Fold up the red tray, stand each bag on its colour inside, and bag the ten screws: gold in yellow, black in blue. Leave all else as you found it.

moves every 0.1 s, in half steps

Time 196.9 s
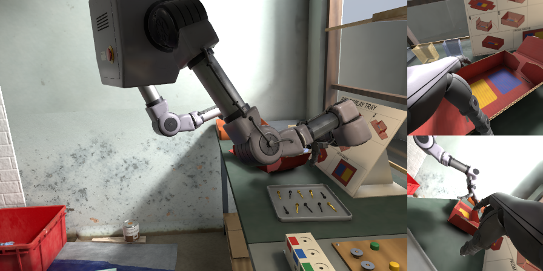C516 R586588503479585549467447578068t515492624i526602625m505549601r489540566l473537560e534558426 L557604571512589456403501476096t515538606i529367605m505367605r481367601l455373579e464564537

Ri500504499m500554525 Ll501503503
Rm500533505 Li500501500l501502503
Rm500516500
hold
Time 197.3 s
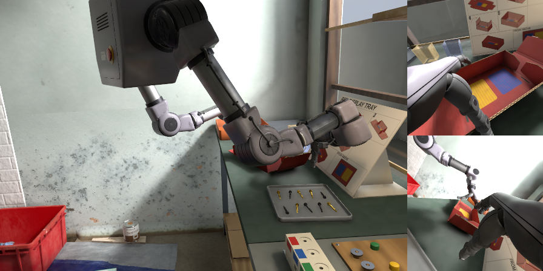C516 R586588503479585549467447578096t515488623i526606624m505603625r489540566l473537560e534558426 L557604571512589456403501476096t515538606i529368605m505367605r481367601l455373579e464564537

R497502497t500501500i500496501m500496500
R499504496t500505501i499493501m500490500
R501504496t500508501i499491501m500488500
R503504494500498500500t500510501i499490500m500489500
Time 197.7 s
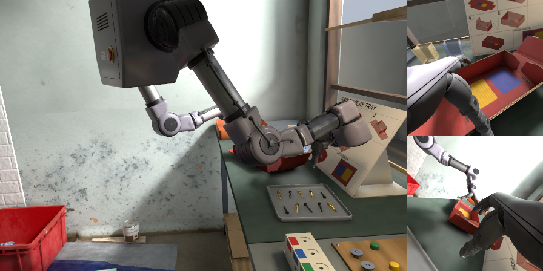C516 R586589502479585549467447578089t515493624i525598626m505596625r489540566l473537560e535558427 L557604571512589456403501476096t515538606i529368604m505367605r481367601l455373579e464564537

R504504493t500510500i499490500m500490500
R503504494t500510500i499490500m500490500
R501504493t500510500i499490500m500489500
R500506494t500511500i499490500m500489500 Lt492494504
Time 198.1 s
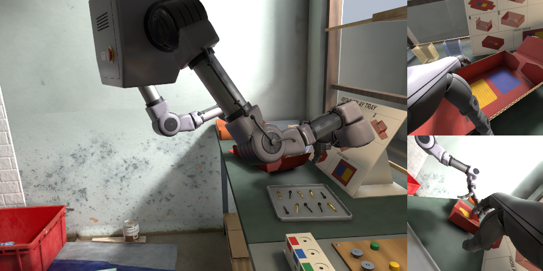C516 R588589502479585549466447577063t515506624i524585626m505582625r489540566l473537560e536557427 L557604571512589456403501476096t515538606i529368604m505367605r481367601l455373579e464564537

R500508494t500511500i499489500m500495500
R500510497t500511500i500495500m500495500
R500512497t500504500i500496500 Lt492494503
R499514499t500503500m500498500 Li500501500
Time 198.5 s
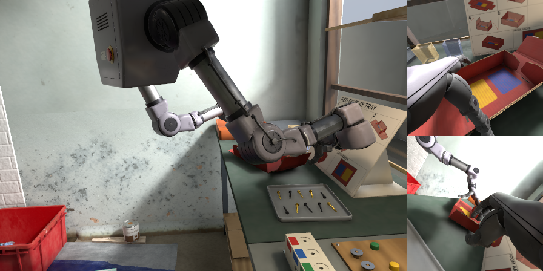C516 R588591501479585549466447577042t515518624i523576626m505575625r489540566l473537560e536557427 L557604571512589456403501476096t515538607i529368604m505367605r481367601l455373579e464564537

R496514499i500497500m500499500
R496516499t500507499i500495499m500496499r500501498l500500498
R496518499t500499500i500500499m500499500r500501500l500501500
R496518499t500499500i500502500m500501500l500500501
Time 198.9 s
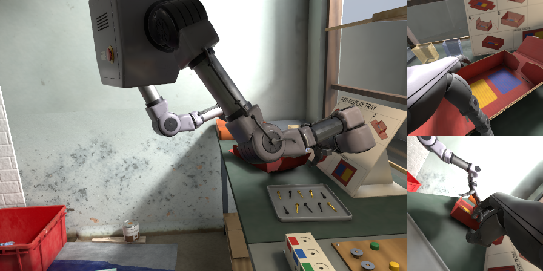C516 R588594502479585549466447578035t515521624i523571625m505572625r489540565l473538559e536557429 L557604571512589456403501476096t515538606i529368604m505367605r481367601l455373579e464564537

R496518499t500498500r500500501l500500501 Ll501503503
R496518499
R496518501 Li500500501
R496518501
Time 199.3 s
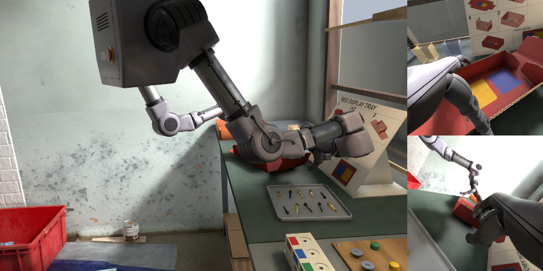C516 R588597502479585549466447577040t515519624i523574625m505574625r489541566l473538560e536557430 L557604571512589456403501476096t515538606i529368604m505367605r481367601l455373579e464564537

R496518501
R494516503
R492510509
R486500520501498501500
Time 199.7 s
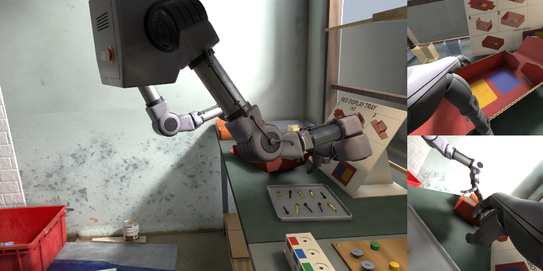C516 R588600504479585549466447578040t515519624i523574625m505574625r489541566l473538560e536558432 L557604571512589456403501476096t515538606i529367604m505367605r481367601l455373579e464564537

R482488533503498503500
R476478547506500503500
R472474554506500503500
R466478560506500503500 Li500501500
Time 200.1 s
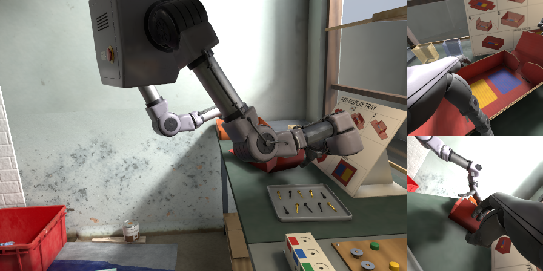C516 R584596513477583551466444575040t515519624i523574625m505574625r489541566l473538560e533559437 L557604571512589456403501476096t515538606i529367604m505367605r481367601l455373579e464564538

R466484565506500503500 Lt492493504
R466496565507500504500m500501501
R466504565510500504500
R468518561510500504500
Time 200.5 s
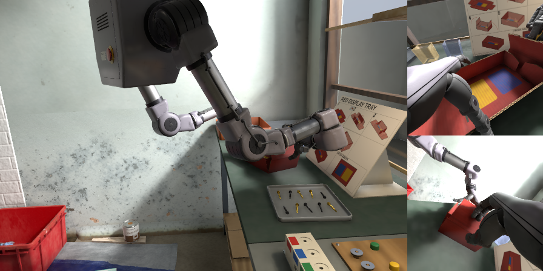C516 R578594525475580555468440573040t515519624i523574625m505574626r489541566l473538560e529561447 L557604571512589456403501476096t515538606i529368604m505367605r481367601l455373579e464564537

R469526554507500504500t500501501i500498500m500498500
R478528537493500499500t500501500i500499500m500498499
R489524517477498494500t501509499i500495499m500495499r500500499l500500499
R493522507467498490500t502522495i499489498m500490497r500500497l500500497
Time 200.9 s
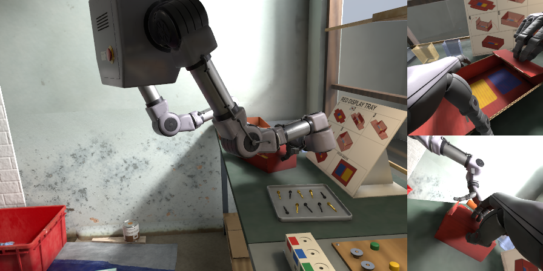C516 R573599535475581553467442574035t515522624i523572625m505572625r489541566l473538559e527560455 L557604571512589456403501476096t515538606i529368604m505367605r481367601l455373579e464564538

R494522506466498489500t502525493i499487497m500488497
R493522504467498487500t501517495i499492498m500489497r500500497l500500497
R490522507467500487500t500507498i500497499m500495498r500500497l500500498 Ll501503503
R489524509466500486500t499498501i500500501m500499500l500501498 Ll501503503
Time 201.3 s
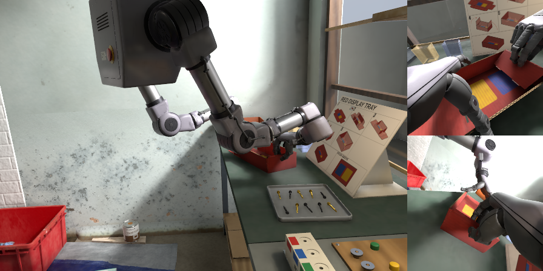C516 R574602535482593532462464585016t517534621i522565624m505566623r489541562l473538556e524559463 L557604571512589456403501476096t515538606i529368604m505367605r481367601l455373579e464564538

R489528509467500487500t499498502i500502501m500501501 Lt493493504l501503503
R489528506467500487500t500501500 Ll501503503
R492524500469500486500t501510498i500496499m500496500l500500501 Ll501502503
R491516497479500490500t501512497i499494499m500495499
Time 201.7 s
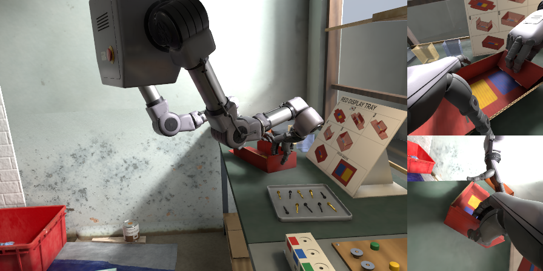C516 R574606536490599513460484590024t515529623i522568625m505568624r489541561l473539555e520557472 L557604571512589456403501476096t515538606i529368604m505367605r481367601l455373579e464564538

R494510494t501512497i499494499m500495499
R494506494497500500500t502512497i500495499m500495499
R494506494t502513497i500494499m500495499l500500499 Ll501502502
R494506494t502513496i499493498m500494498
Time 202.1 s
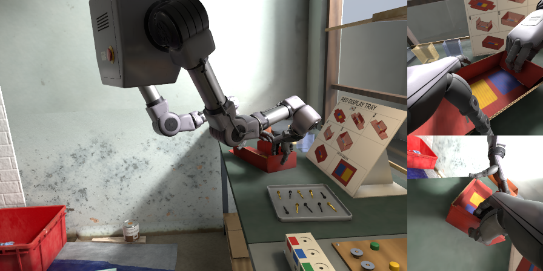C516 R574606536493600506460492591017t516533623i522564625m505564624r489541561l473539555e519557473 L557604571512589456403501476096t515538606i529368604m505367605r481367601l455373579e464564538

R494506494499500501500t502515495i499492498m500493498r500501499
R494506494t503515495i499492498m500492498
R494504494500500500500t503516495i499491498
R496502493509500503500t503517494m500492497l500500499
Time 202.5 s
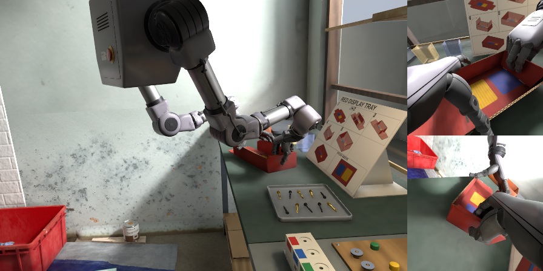C516 R574607535494600506460492591012t516535622i522563625m505563624r488542560l473538555e519557473 L557604571512589456403501476096t515538606i529368604m505367605r481367601l455373579e464564538

R496502490517500508500t503518494i499490497m500490497r500500499
R497502489523500511500t503519493i499489496m500490496
R497500489523500511500t504520492i499488496m500489495
R499500490523500511500t504520492i499486496m500487495l500501499
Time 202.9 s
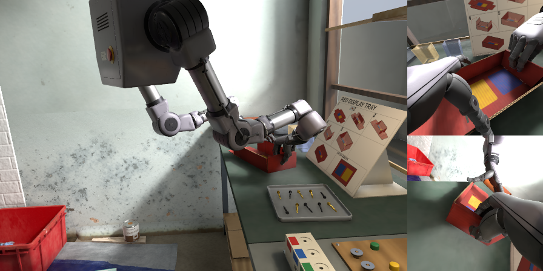C516 R574606534488597519460477589009t516538622i522562625m505562625r488541559l473538554e522559467 L557604571512589456403501476096t515538606i529368604m505367605r481367601l455373579e464564538

R497500492521500510500t504520492i499485495m500486494r500500499
R499500493516500507500t504521491
R497500494t504522491i499484494m500485493 Li500499500
Lt493493504
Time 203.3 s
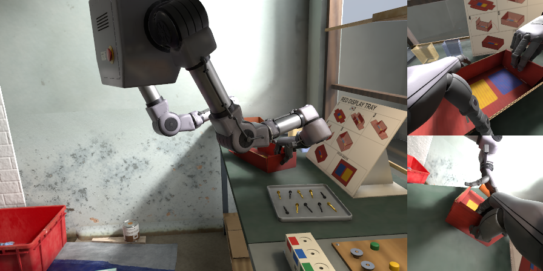C516 R574606534483594529461466586008t516539622i522562625m505562626r488541558l472539553e524559463 L557604571512589456403501476096t515538606i529368604m505367605r481367601l455373579e464564538

Rt504523489i499483493m500484491r500501499 Ll500502502
Rl500500499 Li500501500
R494508497497500500500t504521490i499485494m500485492r500501499
R491514497492500500500t503516493i499487495m500487493r500500499l500501498 Ll500502502
R491518497490500499500t503513495i499489496m500489494r500500499 Ll500502502
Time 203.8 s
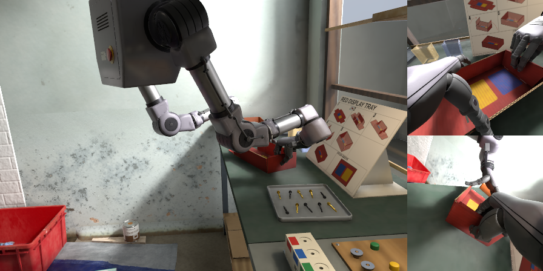C516 R574607534483595528461468586008t516539622i522562625m505562626r488543557l472539552e524559464 L557604571512589456403501476096t515538606i529368604m505367605r481367601l455373579e464564538

R489524497487500499500t503510497i499491497m500490495 Ll500502502
R486532494487500499500t502509497m500492496 Ll500502501
R486538494486500500500t500508498i499493498m500493497
Rt500508498
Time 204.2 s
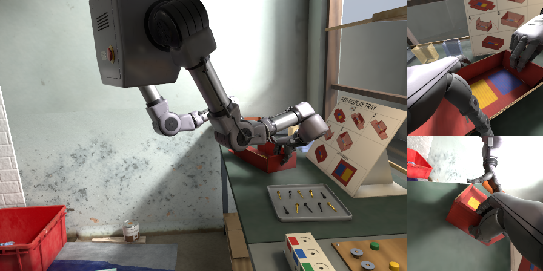C516 R574607534487597521460475588009t516538622i522562625m505561625r488543555l472540551e522559466 L557604571512589456403501476096t515538606i529368604m505367605r481367601l455373579e464564538

R486538492t500507498
Rt500507498m500494498
Ri500494498 Lt493493504
R484540490
R484544490t500506498
R484548490492498509500
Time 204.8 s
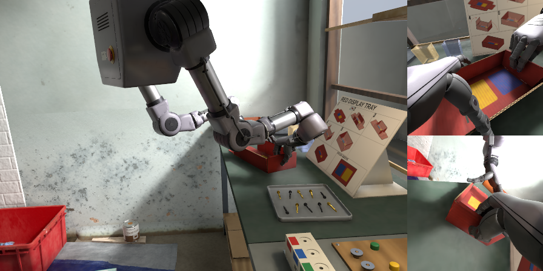C516 R574607534488597521460476588009t516537622i522561625m505561625r488543554l472540551e522559466 L557604571511589456403501476096t515538606i529368604m505367605r481367601l455373578e464564538

Rm500495498r500500502
R483548489492500509500
Ll500502502
hold
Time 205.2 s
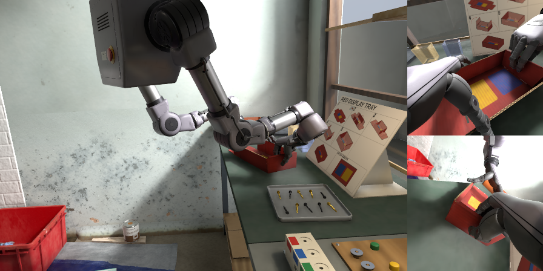C516 R575607535489597521459476588010t516536622i522561625m505561625r488543554l472540551e522559467 L557604571512589456403501476096t515538606i529368604m505367605r481367601l455373578e464564538

R482546487t500511497i499493498m500493497
R486538489493500507500t502523490i499487495m500488494r500500503l500499501
R489526492494500506500t504533483i498481492m500482491
R491516494499500504500 L489530489
R494506497500500503500t504532483r500500502l500501500 L490530490l501502502
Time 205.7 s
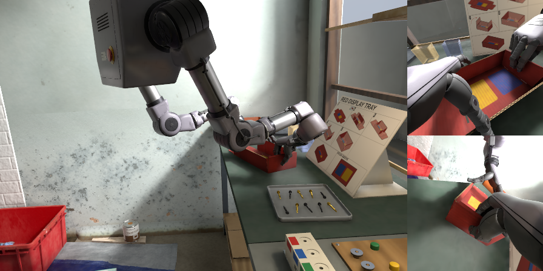C516 R575607534489597522459475588008t516538622i522561625m505560625r488543555l472539552e522559466 L557604571512589456403501476096t516538606i529368604m505367605r481367601l455373578e464564538

Rl500501499 L491530492
R496504499 L493530490t492492505l501502502
R494504497504500504500 L493530490i500500501l501502502
R494504497510500507500t505533482i499484493m500485492 Ll501502502
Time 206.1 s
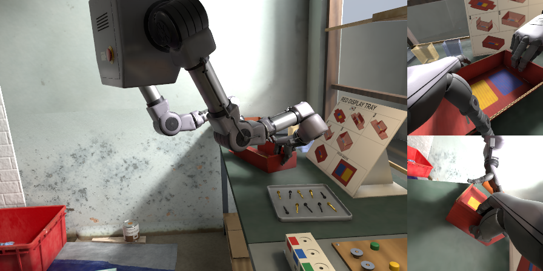C516 R575607534489597523459475588004t516538622i521557624m505557623r488543556l472540551e522559466 L558604572511589456403501476096t516538606i529368604m505367605r481367601l455373578e465564538

R496504496514500508500 Ll501502502
R496502496516500510500 Ll501502503
R496502496516500510500
R497500497514500508500
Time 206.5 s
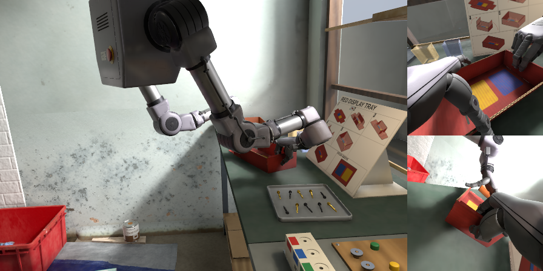C516 R575607534483593533460463584004t516539622i521557624m505557624r488543557l472540551e525559462 L558604572511589456403501476096t516538607i529367605m505367605r481367601l455373578e465564538

Lt491492504
R496500499506502503500
hold
hold
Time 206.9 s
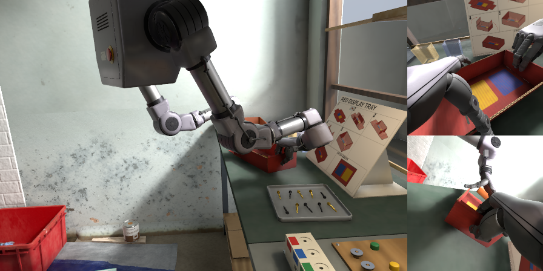C516 R575607534482592536461460583004t516539622i521558624m505557624r488543557l472540551e526559461 L558604572511589456403501476096t516538606i529367605m505367605r481367601l455373578e465564538

R493506501494500500500t504530485i499484494m500485492
R492512500487500499500t503525489i499488496m500488494
R490518501483500497500t503520491i499490496m500490495r500500499
R489524500482498496500t503518493i499491496m500491495 Ll501503503
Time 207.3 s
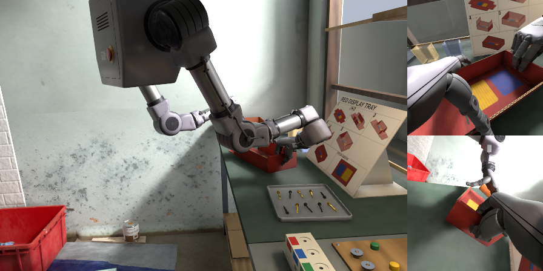C516 R575607534485595528460468586004t516539622i521558625m505558625r488543556l472540551e524559463 L558604572511589456403501476096t515538606i529368605m505367605r481367601l455373578e465564538

R486530500480498497500t501515495i499491497m500492496 Ll501503503
R484536499482500499500t501513495i499492497 Ll501503503
R486536497484500502500t501512496m500493497
R486534497490500504500t501511496i499493497 Ll501502502
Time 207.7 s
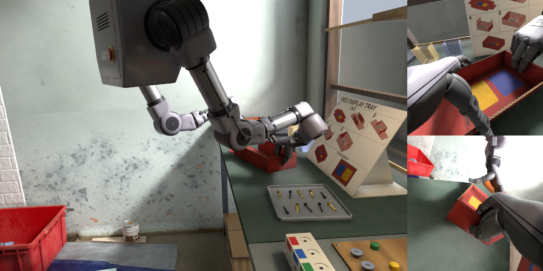C516 R575608534489597521458476588004t516539622i521559625m505558625r488543554l472540551e522559467 L558604572511589456403501476096t515538606i529368605m505367605r481367601l455373579e465564538

Rt501510497m500494497 L486530489t492492505
hold
R486534494494500506500t500508498i500495499m500495498r500500501 L484524490
R487526496496500504500t500503499i500498499m500498499 L482494499
R490518496496500504500t500500499i500501500m500501500r500500501 L477460509
